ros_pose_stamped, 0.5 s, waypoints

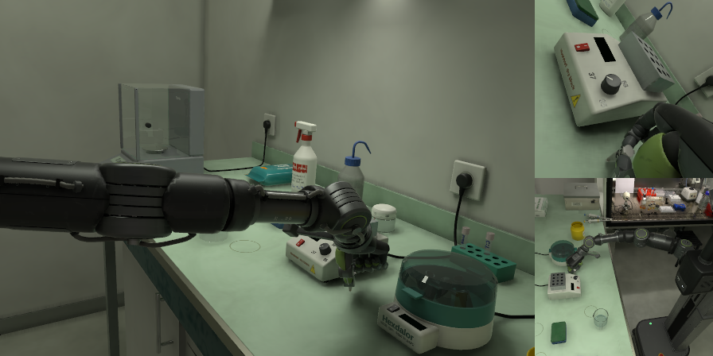R 690 -255 26, 12 -2 -99, 84 53 9, 2, tips 19 36 97, 22 59 96, 7 50 66, -12 46 60, -26 44 55. Camera 148 -805 414, 51 82 -26, 86 -52 5
pose: {position: {x: 0.6897, y: -0.2546, z: 0.0262}, orientation: {x: 0.484, y: 0.873, z: 0.019, w: 0.058}}
gripper: {position: 0.0021}
thumb: {thumb_x: 0.0185, thumb_y: 0.0364, thumb_z: 0.0966}
index: {index_x: 0.0219, index_y: 0.0593, index_z: 0.0961}
middle: {middle_x: 0.0066, middle_y: 0.0501, middle_z: 0.0657}
ring: {ring_x: -0.0123, ring_y: 0.0461, ring_z: 0.0600}
little: {little_x: -0.0256, little_y: 0.0436, little_z: 0.0546}

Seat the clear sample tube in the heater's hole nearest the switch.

pose: {position: {x: 0.6908, y: -0.2529, z: 0.0592}, orientation: {x: 0.484, y: 0.873, z: 0.018, w: 0.058}}
gripper: {position: 0.0003}
thumb: {thumb_x: 0.0189, thumb_y: 0.0390, thumb_z: 0.0956}
index: {index_x: 0.0216, index_y: 0.0574, index_z: 0.0955}
middle: {middle_x: 0.0065, middle_y: 0.0500, middle_z: 0.0652}
ring: {ring_x: -0.0123, ring_y: 0.0471, ring_z: 0.0574}
little: {little_x: -0.0256, little_y: 0.0446, little_z: 0.0536}
